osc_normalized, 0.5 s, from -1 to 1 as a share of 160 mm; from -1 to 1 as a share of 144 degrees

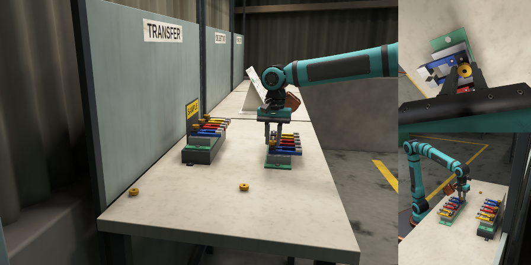R 485 -339 77, 1 0 -100, 88 -47 1, 27. Base. Camera 869 699 406, -11 -96 -26, -99 12 -2

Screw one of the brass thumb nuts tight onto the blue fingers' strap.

[0.001, 0.000, -0.002, 0.000, 0.001, -0.416, 1.00, 0.000, 0.000, 0.000]
